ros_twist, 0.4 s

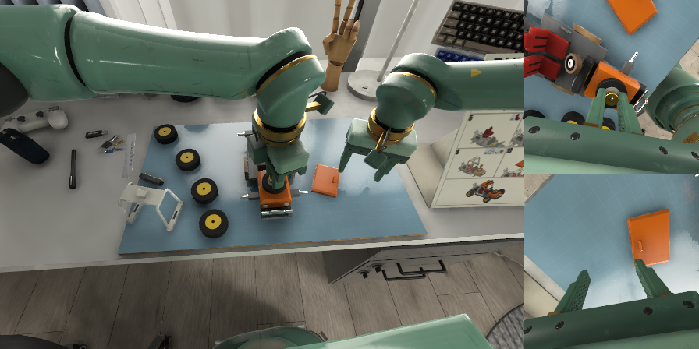R 460 -274 47, 0 0 -100, 45 89 0, 69. L 440 -73 101, 0 0 -100, -98 -21 0, 19. Base. Head -9 56. Camera 212 -12 458, 55 -9 -83, -16 -99 0

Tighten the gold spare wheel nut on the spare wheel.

right_twist: {linear: {x: 0.000, y: 0.000, z: 0.000}, angular: {x: 0.00, y: 0.00, z: 0.00}}
right_gripper: {position: 0.069}
left_twist: {linear: {x: 0.000, y: 0.000, z: 0.000}, angular: {x: 0.00, y: 0.00, z: -0.88}}
left_gripper: {position: 0.013}
cmd_vel: {linear: {x: 0.000, y: 0.000}, angular: {z: 0.000}}
head: {pan: 0.00, tilt: 0.00}
